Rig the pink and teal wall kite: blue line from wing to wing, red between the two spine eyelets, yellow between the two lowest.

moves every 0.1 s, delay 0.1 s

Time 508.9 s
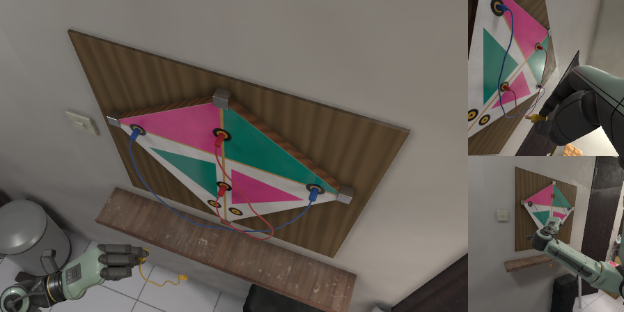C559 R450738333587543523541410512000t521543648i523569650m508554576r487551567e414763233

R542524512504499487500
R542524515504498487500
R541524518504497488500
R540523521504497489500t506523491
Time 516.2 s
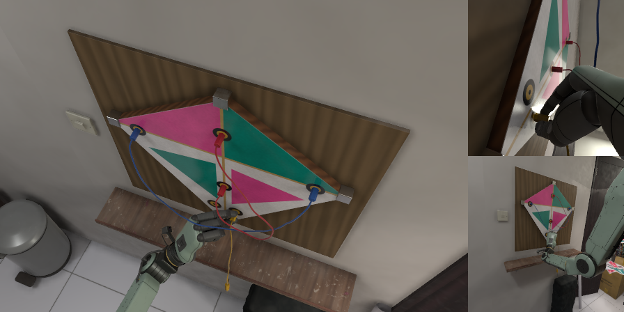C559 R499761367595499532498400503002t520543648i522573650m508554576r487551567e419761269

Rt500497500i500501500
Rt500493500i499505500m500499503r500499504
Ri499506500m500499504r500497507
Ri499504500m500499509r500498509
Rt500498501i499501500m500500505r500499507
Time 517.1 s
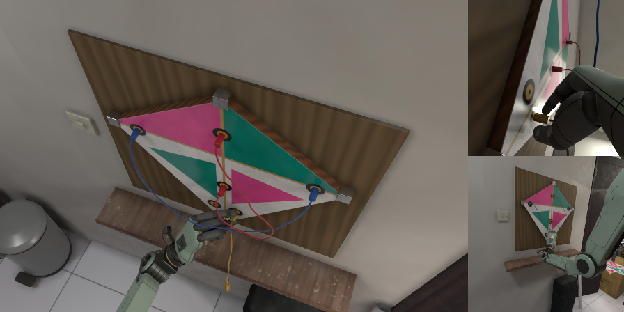C559 R499761367595499532498400503012t519535649i521579650m508553584r487549578e418761269

Rm499500503
hold
Rt500499500i500501500
R497500500t500498500m500500502
R492500499
R483501498500501500500
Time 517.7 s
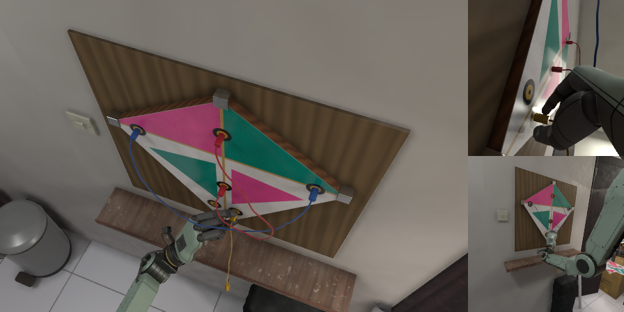C559 R499761367595499532498400503012t519534649i521579650m508553589r487549579e418761269

R473502497499501500500
R461505495497502500500
R453508493496504500500
R451512492494506500500
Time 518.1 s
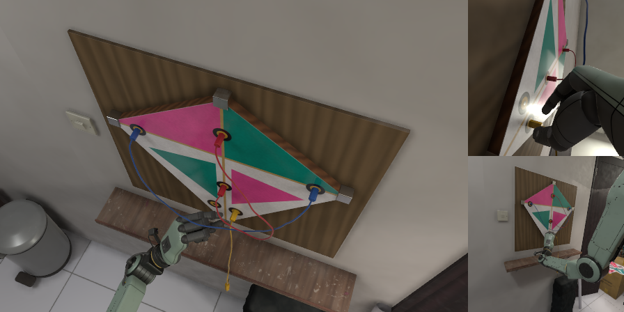C559 R487762366595500530498400505014t519533649i521579650m508552590r487549579e414762265

R451517491491507501500
R456521490487509502500
R462523489485510503500
R469524489484509504500
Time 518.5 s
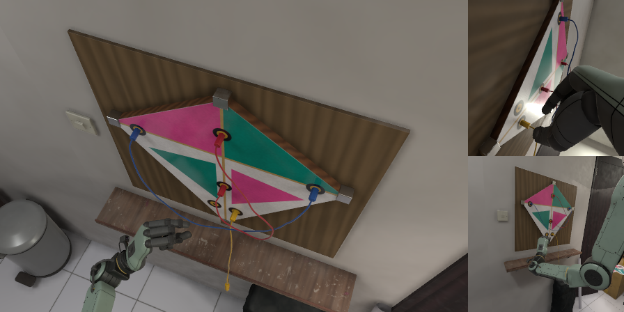C559 R466769361598505519501402519014t519533649i521579650m508552590r487549579e410763261

R476524489483508504500
R482523489483507505500
R486523490483506506500
R489523490483505507500
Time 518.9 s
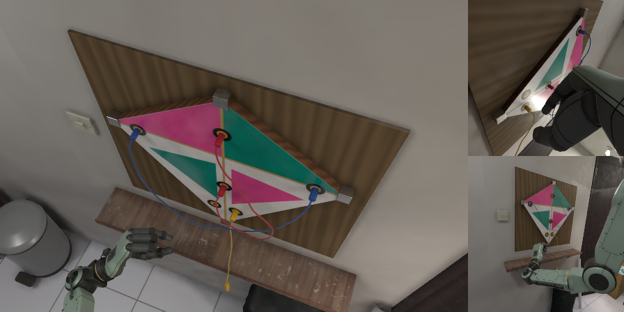C559 R454780356599514504511410542014t519533649i521579650m508552590r487549579e408763259

R492523490483504508500
R494521491484503508500
R495520491484502509500
R498520490484500509500
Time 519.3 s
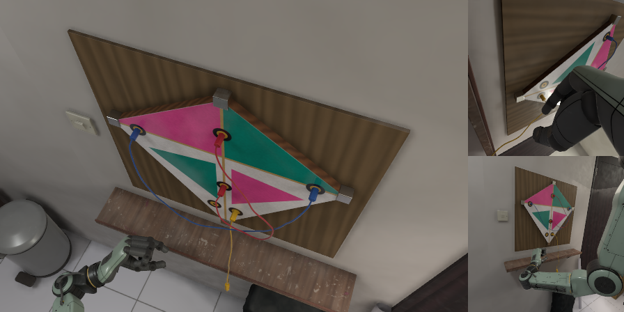C559 R450791351597524493523425562014t519533649i521579650m508552590r487549579e407764255

R499520491484499510500
R501519491484499510500
R502518491485498511500
R503517491486497511500
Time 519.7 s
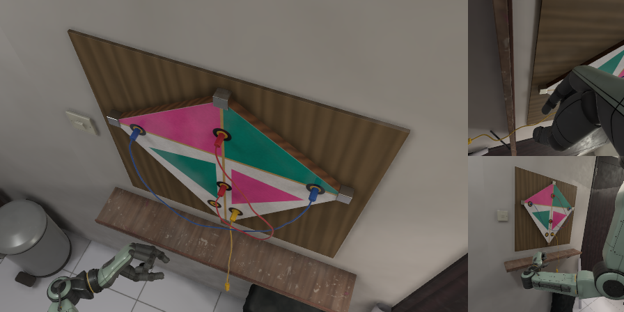C559 R449800346592535486532447579014t519533649i521579650m508552590r487549579e409764250

R503516492486496511500
R504515492486495512500
R505514492487494512500
R506513493488493512500
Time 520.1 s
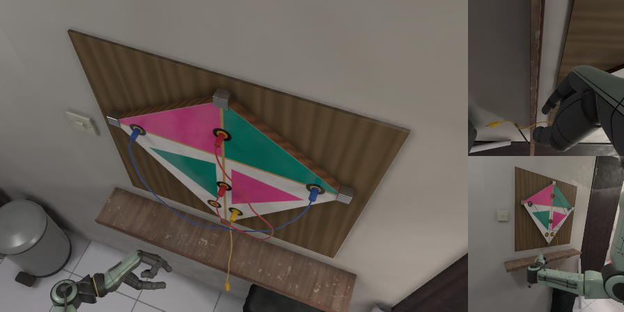C559 R451808342586548482534472590014t519533649i521579650m508552590r487549579e410764243

R507513493488492512500
R508512493488492512500
R508511493489491512500
R508510493490490512500
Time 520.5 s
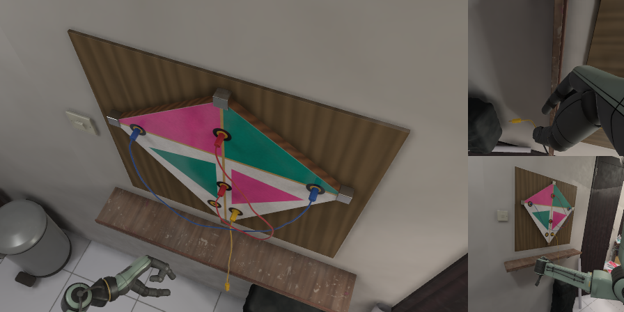C559 R453815339578559481527496596014t519533649i521579650m508552590r487549579e411763236

R509510494491490512500
R510509495491489512500
R511508495492488512500
R512507495493487512500
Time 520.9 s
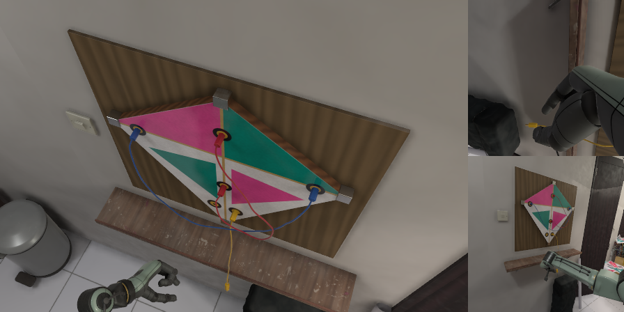C559 R457820336569570483510515598014t519533649i521579650m508552590r487549579e408763232

R512507496494486511500
R513506496495486510500
R513505497495486509500
R514505497496484509500
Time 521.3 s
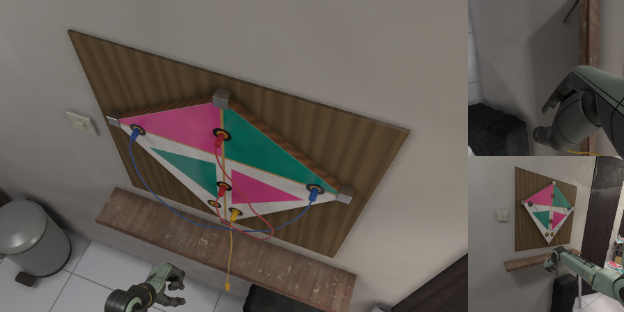C559 R462823335559580489486524596014t519533649i521579650m508552590r487549579e405763233

R515505497498483508500
R516504498500483507500
R517503499501483506500
R518502499503482504500
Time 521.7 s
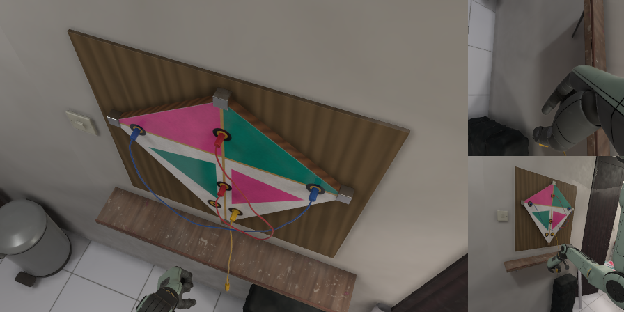C559 R468826334550586500460523589014t519533649i521579650m508552590r487549579e405764240

R518503499504482503500
R518503500505482502500
R518503501506483501500
R519504501507484499500
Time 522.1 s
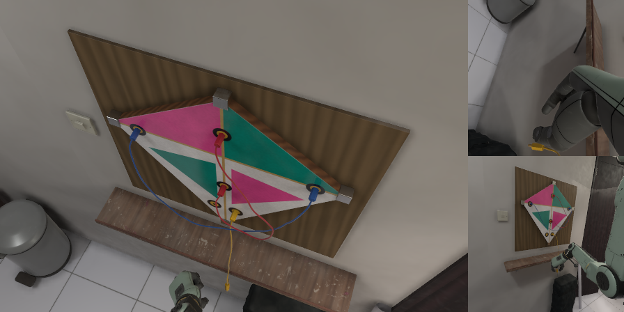C559 R476827334543588519436515575014t519533649i521579650m508552590r487549579e410764247

R519504501507484498500
R518505501508484497500
R518505502509484496500
R518507503509485495500
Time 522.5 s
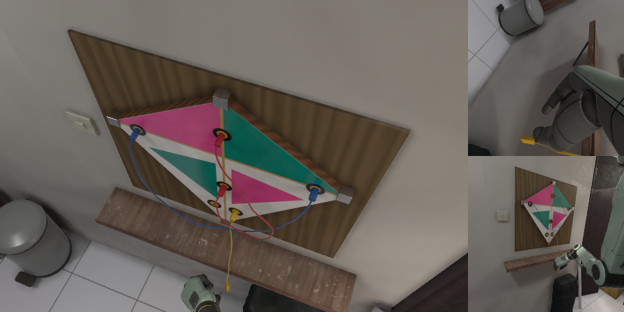C559 R484828336538584540419509558014t519533649i521579650m508552590r487549579e418763252

R518508505509486495500
R516513508507489496500
R514519511504493497500
R510520512501497498500
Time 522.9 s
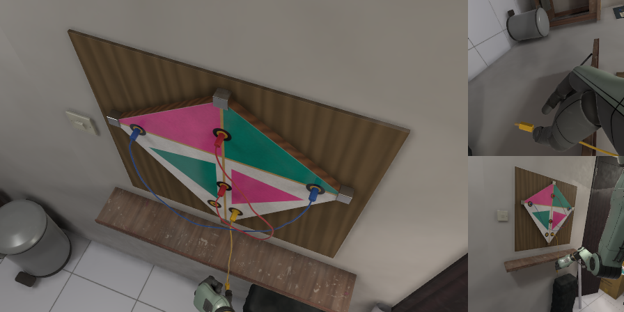C559 R492832339533574558409508541014t519533649i521579650m508552590r487549579e429762257

R506518510
R503512507
R502506504
R501502502
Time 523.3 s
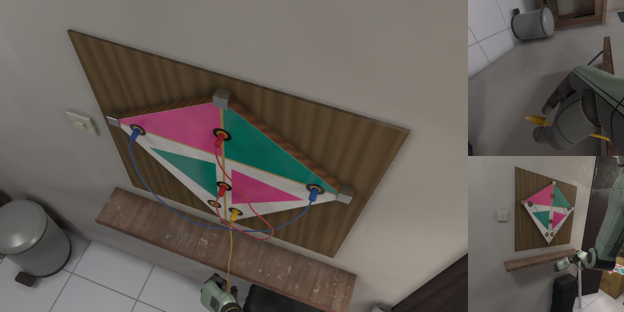C559 R495840343533573560408509539014t519533649i521579650m508552590r487549579e437759262

hold
hold
hold
hold
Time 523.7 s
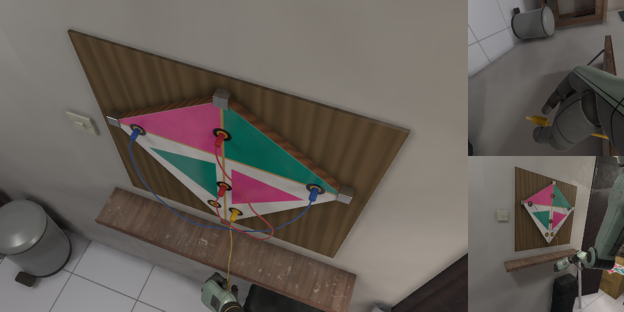C559 R495840344533573560408510539014t519533649i521579650m508552590r487549579e437759262

hold
R500501500500501497500
R499502500499501494500
R498501500499501494500
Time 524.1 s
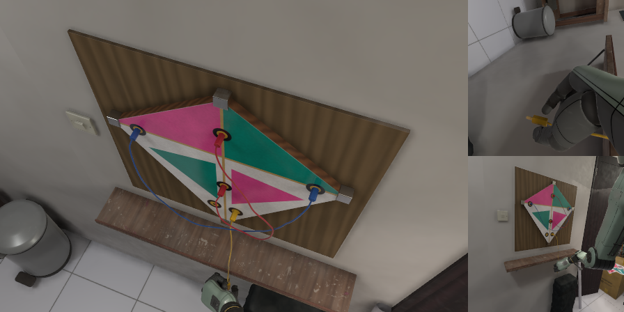C559 R495841344535573559409511539014t519533649i521579650m508552590r487549579e436759262

R499500500499502495500
R499501500499501497500
hold
hold
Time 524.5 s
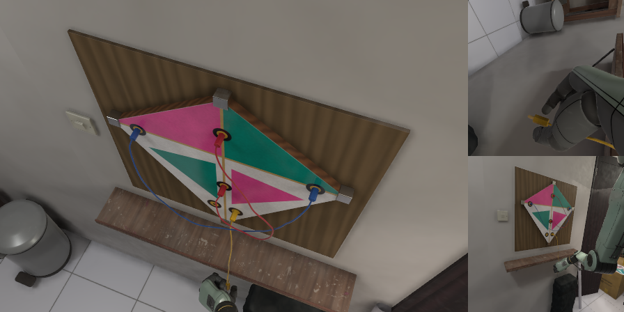C559 R495841344541571557411519541014t519533649i521579650m508552590r487549579e432761260

R500499501t500503500i500498500
R500499503t500505499i500496499m500500499
Rt500502500i500498500m500500499
Rm501500500
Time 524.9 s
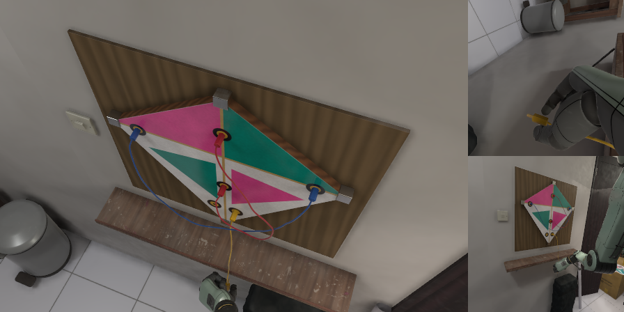C559 R495841345541571557410519540009t519536649i521577650m508552589r487549579e432760260

Rt500499500m500500501
hold
Rt500502500i500498500
Rt500505500i500495500
R500500499i500494500
Rt500505500i501494500
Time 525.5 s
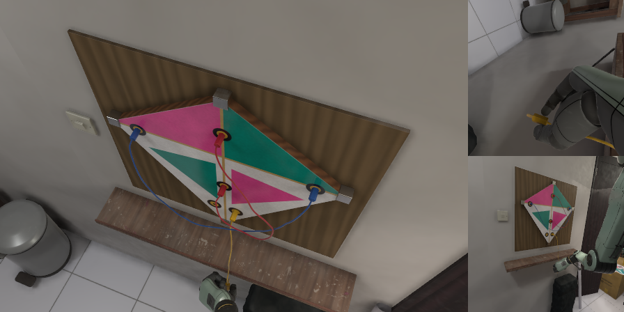C559 R495841345541571557410519540007t519537649i521575650m508552590r487549579e432760260

Rt500504500i501494500
Rt500502500
Rt501504498i501495498m500500499
Rt501509497i501491496m500500496r500500497
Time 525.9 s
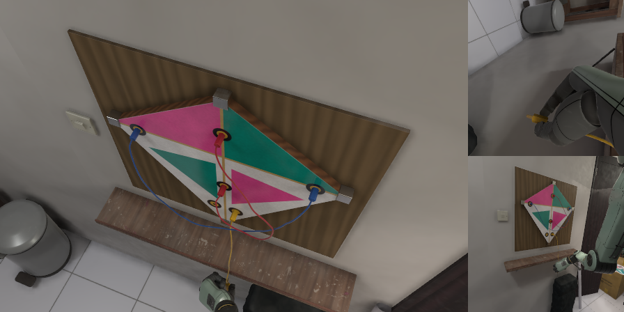C559 R495841344541571557410519540002t519541649i522570651m508552590r487549579e432760260

Rt502513495i502488495
Rt501512496m500500496r500500496
Ri502488496m500500496r500500497
Rt501514496i502486495m500500496r500500497
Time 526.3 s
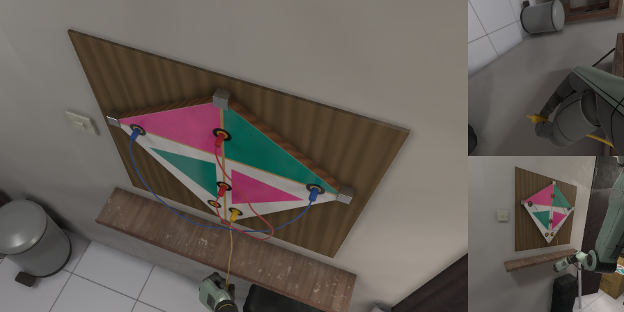C559 R495841344541571557410519540000t520542648i522569650m508553586r487549576e432760260

R498498498501502500500t502521493i503479492m500500496r500500497
R496494496501505500500t503522492i504478491m500500496r500501497
R491489493502510501500t503522492i504477491m500500496r500501497
R487483491503514502500m500500496r500501497
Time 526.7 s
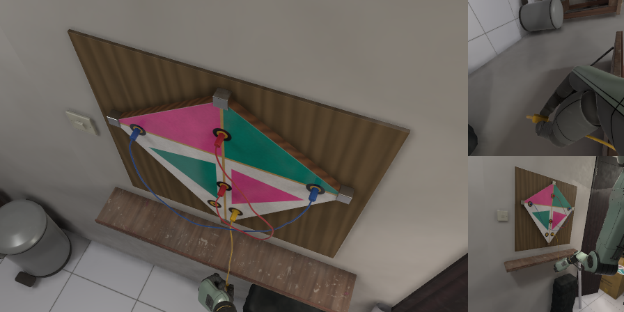C559 R494840343543571556412518544000t519543648i522569650m508553581r487549572e430761259

R484480490503517503500
R484478491502518503500m500501497r500501497
R484478494502519503500
R484479496502519503500
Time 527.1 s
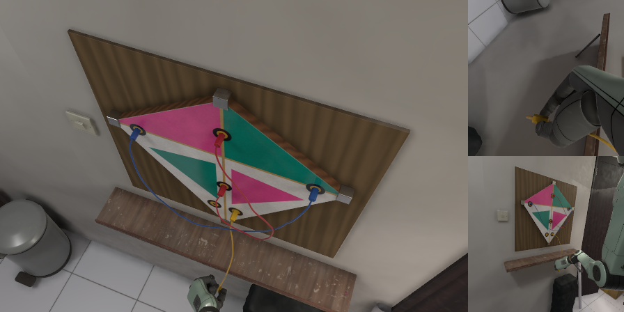C559 R488831339552571547425513565000t519543648i522568650m508553577r487550569e414764249

R484480498501518504500
R485481501500518504500
R486482503500517504500
R487482504500516505500
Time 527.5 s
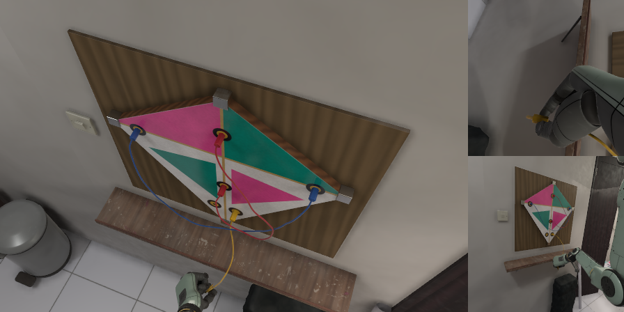C559 R482822337560574531446509584000t519543648i522568650m508554576r487551568e403764241

R488483505500516505500
R488483507500516505500
R487483507501515505500
R487482508502516504500
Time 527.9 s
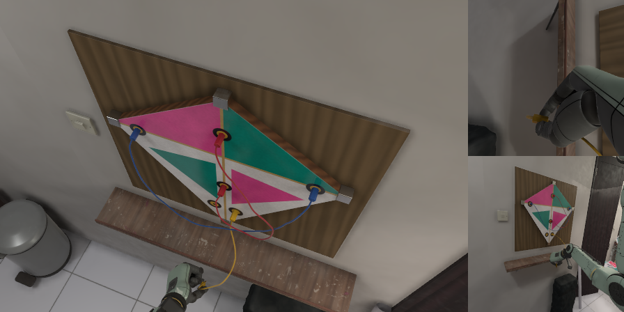C559 R476815339560579516468506594000t519543648i522568650m508554576r487551568e402763236

R486481509504516504500
R486480510506516504500
R486480511507516503500
R487479512509516501500
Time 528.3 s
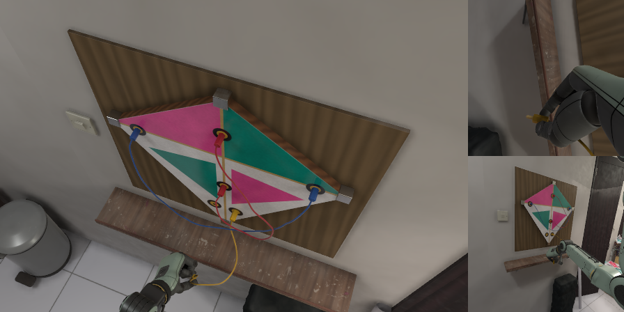C559 R470806342558582506491499600000t519543648i522568650m508554576r487551568e403763234

R487479512511516500500
R487480512512514500500
R488481512513513499500
R490482512514513497500
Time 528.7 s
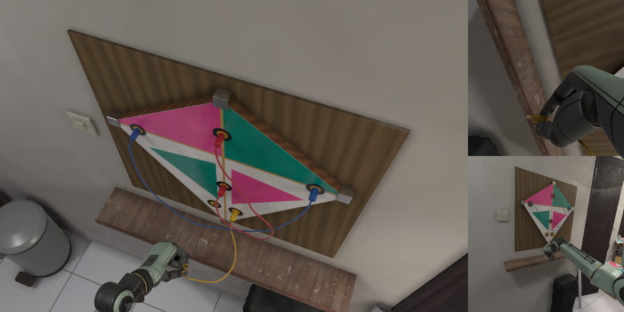C559 R464797348558581505515483597000t519543648i522568650m508554576r487551568e406763233

R492482511515512496500
R493482510515510495500
R495482509515510495500
R498482507515509494500
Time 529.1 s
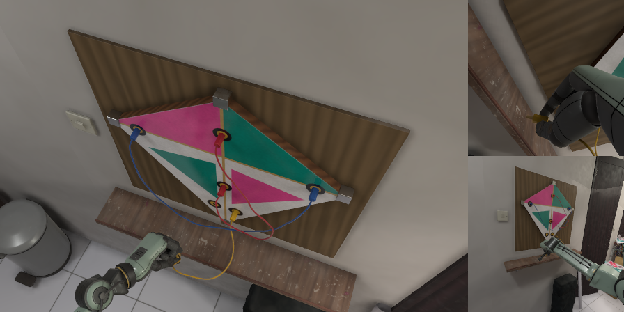C559 R461788353564576511530461587000t519543648i522568650m508554576r487551568e408763233

R500483506515508493500
R502483505516508492500
R504483504516508492500
R505484503516506491500
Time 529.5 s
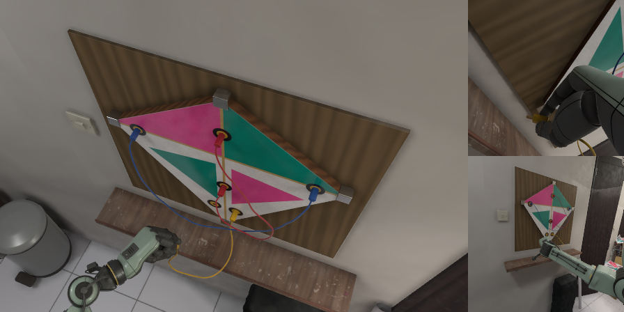C559 R461780356573565519536439571000t519543648i522568650m508554576r487551568e410763235

R507485502515506491500
R509485501515506490500
R510485501515506490500
R511487503515506491500
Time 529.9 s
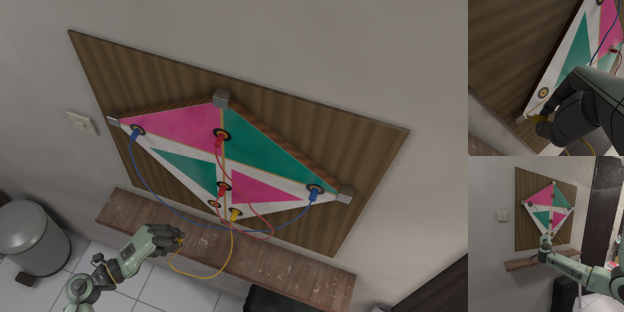C559 R464772357584549526531420550000t519543648i522568650m508554576r487551568e410764238

R513487504516506491500
R514488505516507490500
R516489507515507491500
R518490509515507492500
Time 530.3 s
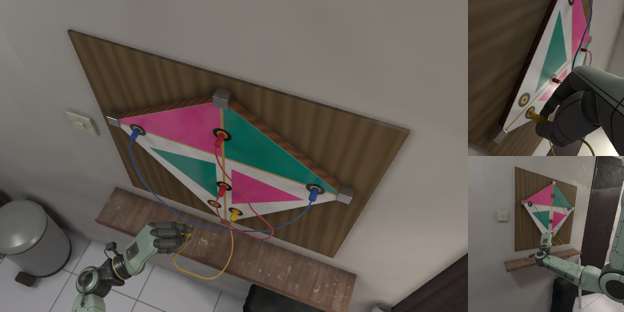C559 R470765359592529527522406526000t519543648i522568650m508554576r487551568e410764247

R520491511515507492500
R519493512513506493500
R517495511510505494500
R512497507506504496500
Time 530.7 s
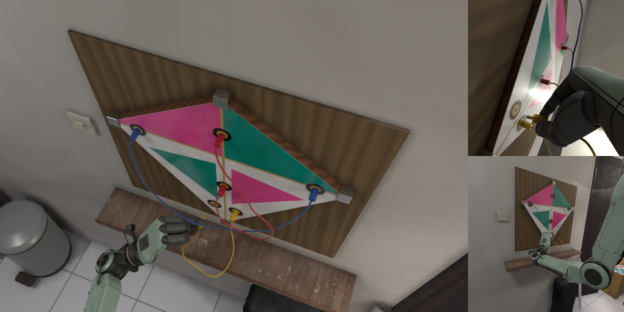C559 R479761363597512522512401503000t519543648i522568650m508554576r487551568e412763263

R506499504503502499500
hold
R500499500500501500500
hold
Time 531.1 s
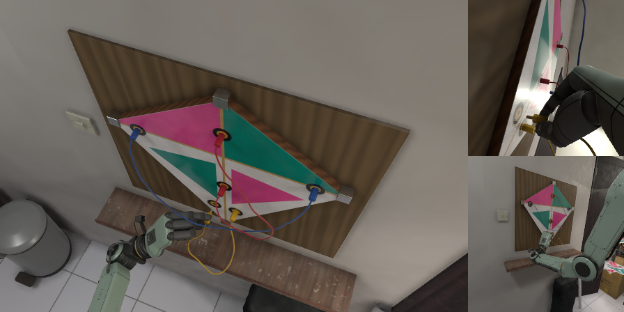C559 R482760365598507519508400496000t519543648i522568650m508554576r487551568e413761270

hold
hold
R502501505504500499500
R504502510507500498500
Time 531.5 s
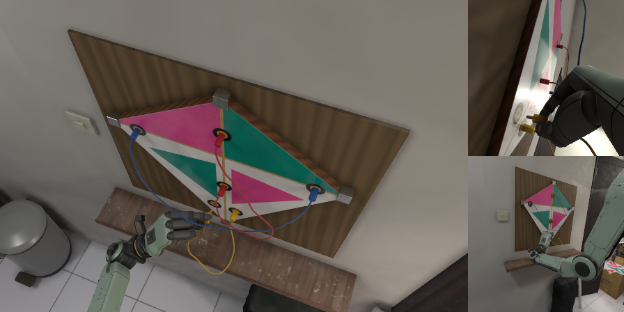C559 R482760365598507519508400496000t519543648i522568650m508554576r487551568e413761270

R504502511505500498500
R503501510
R503500507499500501500
R502500504498500501500
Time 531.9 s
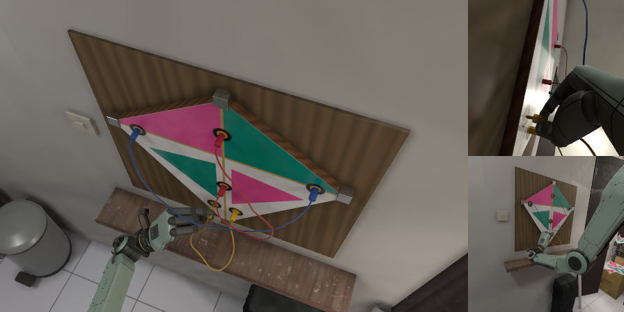C559 R484760370598503519505401489000t519543648i522568650m508554576r487551568e415759279

R502501505497500501500
R502501506497499502500
R502501504
hold
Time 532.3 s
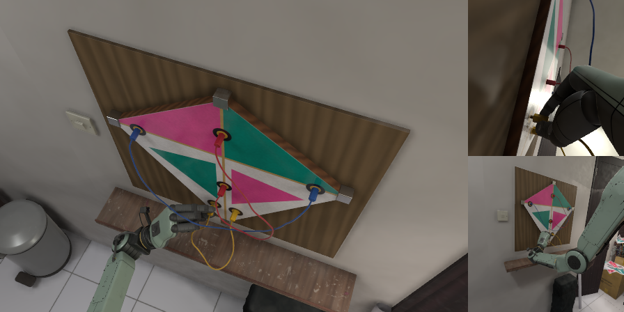C559 R485760371598505519506400492000t519543648i522569650m508554576r487551568e415758279

R501501502499500500500
hold
hold
Rt503526490i505473488r500501500
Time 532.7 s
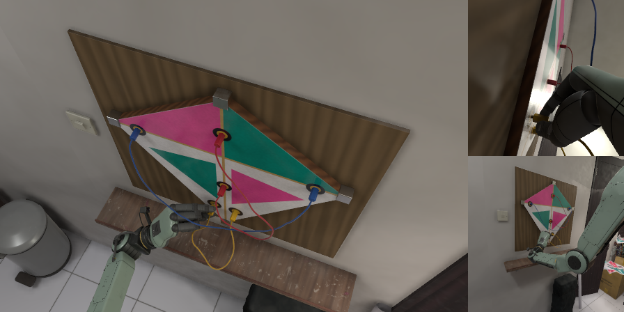C559 R485760371598505519507400493000t519543648i522569650m508554576r487551568e415758279

Rt504529488i506469485
R501502504497499501500t504530488
R502502506496499502500i506468485
R503502506496500502500
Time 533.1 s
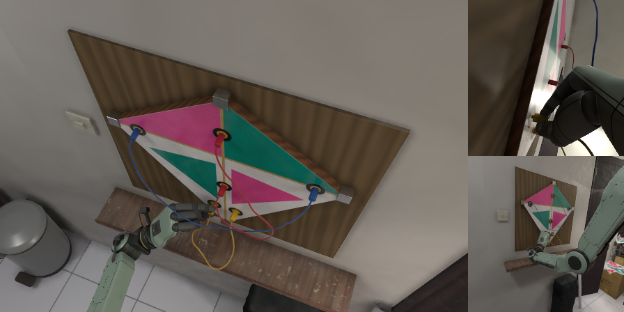C559 R485760372598506519507400495000t519544648i521569650m508554576r487552568e415759279

R503503507
R503504507
R503504507
R504503507
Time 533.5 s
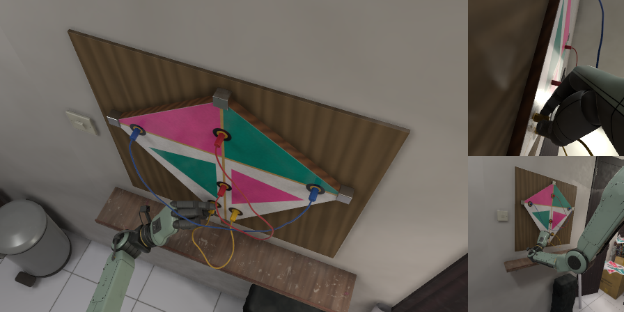C559 R485760373598507518508400497000t518545648i521570651m508554576r487552568e415758279

R504503508
hold
R504503506
Rt509528488
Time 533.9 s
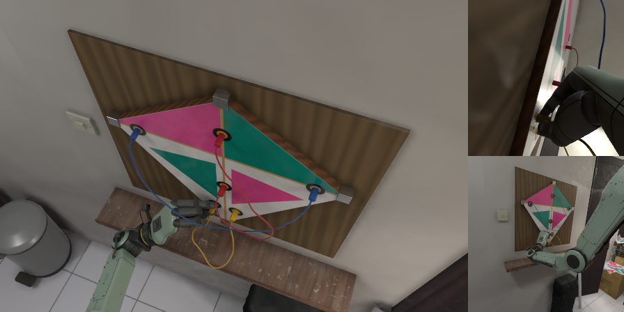C559 R485760374598507518508400497000t516545647i521570651m508554576r487552568e415758281

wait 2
R503503503
R502502501
R501502500
R501502499
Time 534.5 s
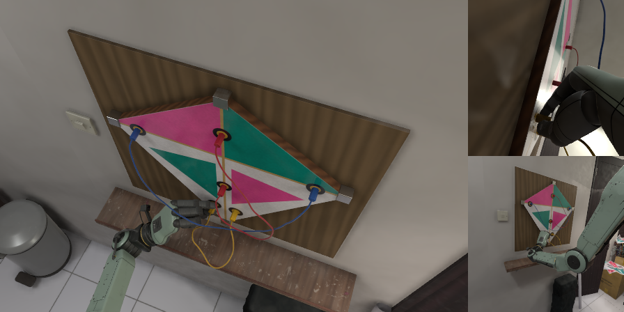C559 R485760374598508519508400497000t517544648i521570650m508554576r487552568e415758280

R501501499
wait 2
Rt504515495i503483494
Rt499500500i500499500
Rt500499500i500501500
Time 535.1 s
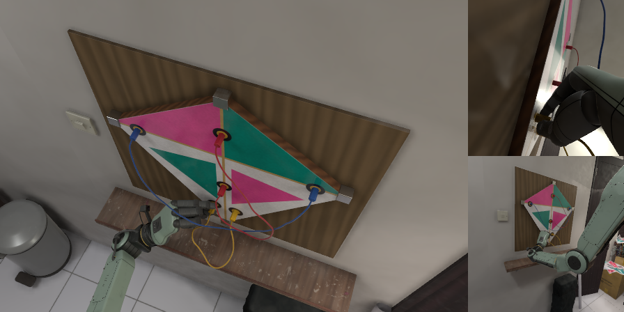C559 R485760374598508519508400498000t518544648i521570651m508554576r487552568e415758279

hold
Rt500499499i500500499
Rt500499500
Rt500495500i499504499m500500501r500500501
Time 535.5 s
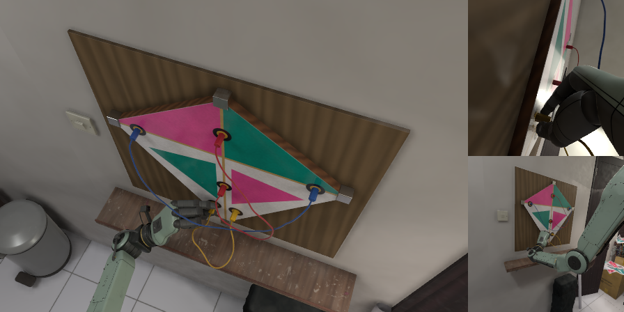C559 R485760373598508519509400498002t518542648i521573651m508554576r487552568e415759279

Rt501493500i499507499m500500502r500498505
Rt502494501m500499508r500497508
Ri500503500m500499506r500497508
Ri500500501m500499509r500499506
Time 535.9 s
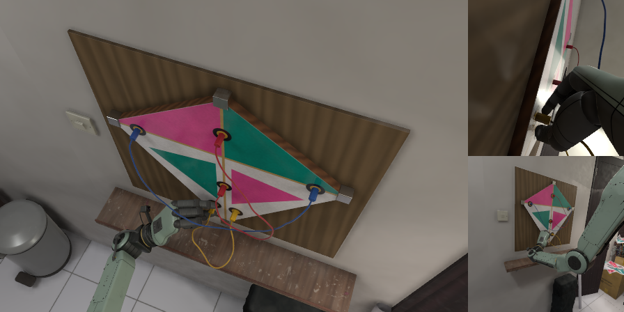C559 R486760373598508519509400498011t518536648i520578650m508553578r487550572e415759279

Rm500500506r500500504
Ri500498500m500500506r500500503
hold
hold
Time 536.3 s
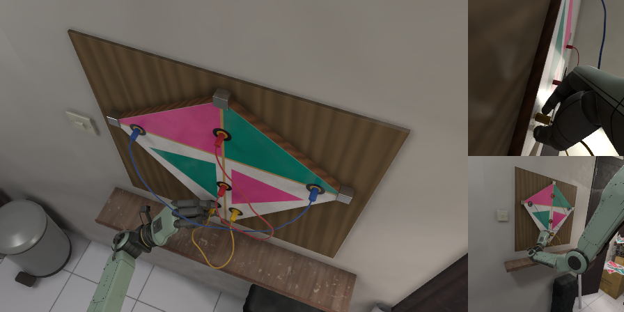C559 R486760373598508519509400498012t519535649i521579650m508552588r487549579e415759279

R497500500t500497500i499503500
R493500500t500493500i499506500
R485501500t500490500i499510500
R476501500t500489500i499511500
